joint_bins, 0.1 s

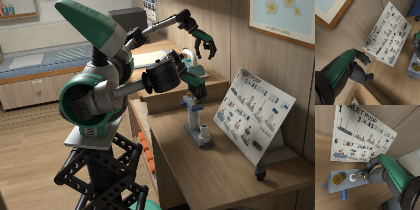R joints 116 6 -96 103 71 -95 111, 444 98 993, 1 1 -100, 97 -25 1, 0, tips 27 48 120, 23 56 124, 7 62 126, -10 43 56, -22 42 51. L joints 146 76 -112 110 97 -74 19, 492 306 1124, 0 -1 -100, -96 27 0, 34, tips 15 -22 124, 24 -72 126, 6 -72 126, -10 -40 66, -21 -39 59. Torso joints 223. Base. Camera 434 -1132 1550, -13 90 -42, 99 9 -10

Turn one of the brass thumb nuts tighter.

128 126 128 127 128 126 131 0 127 127 129 128 129 129 128 128 128 128 128 128 128 128 128 128 128 128 128 128 128 128 92 128 128 128 128 128 128 128 128 128 128 128 128 128 128 128 128 128 128 128
